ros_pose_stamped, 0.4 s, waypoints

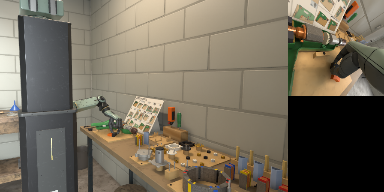R 108 -480 32, -15 10 -98, -73 -68 4, 10, tips 20 34 148, 22 74 150, 8 52 81, -14 49 72. Base. Camera -1209 154 431, 83 -56 -9, -56 -83 1
pose: {position: {x: 0.1081, y: -0.4802, z: 0.0321}, orientation: {x: -0.913, y: 0.398, z: 0.090, w: 0.017}}
gripper: {position: 0.0095}
thumb: {thumb_x: 0.0197, thumb_y: 0.0344, thumb_z: 0.1484}
index: {index_x: 0.0215, index_y: 0.0740, index_z: 0.1498}
middle: {middle_x: 0.0083, middle_y: 0.0521, middle_z: 0.0805}
ring: {ring_x: -0.0135, ring_y: 0.0494, ring_z: 0.0718}
base: {forward: 0.0000, left: 0.0000, turn_left: 0.000}

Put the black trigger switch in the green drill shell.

pose: {position: {x: 0.1126, y: -0.4798, z: 0.0487}, orientation: {x: -0.926, y: 0.366, z: 0.091, w: 0.014}}
gripper: {position: 0.0000}
thumb: {thumb_x: 0.0222, thumb_y: 0.0527, thumb_z: 0.1428}
index: {index_x: 0.0241, index_y: 0.0565, index_z: 0.1440}
middle: {middle_x: 0.0083, middle_y: 0.0531, middle_z: 0.0766}
ring: {ring_x: -0.0135, ring_y: 0.0507, ring_z: 0.0681}
base: {forward: 0.0001, left: 0.0000, turn_left: 0.000}
